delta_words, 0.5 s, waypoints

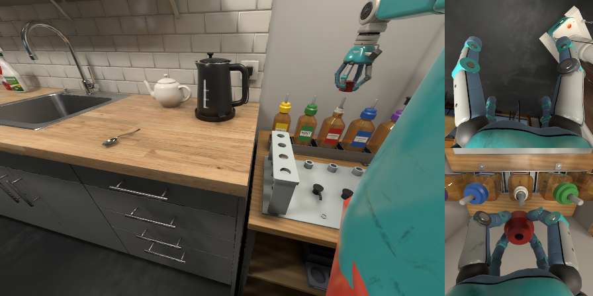R 463 128 619, 1 100 1, -52 -1 86, 37, tips 0 -25 123, 25 0 123, 0 26 123, -26 0 122. L -530 125 -26, 0 100 0, 68 0 73, 126, tips 0 73 123, 73 0 123, 0 -73 123, -73 0 123. Base. Head -47 33. Camera 415, 0 54 84, 100 0 0

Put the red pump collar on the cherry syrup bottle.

R left 11 down 43 near 24 close 15t500513494i482500492m501482492r517500493 L right 0 B500500500
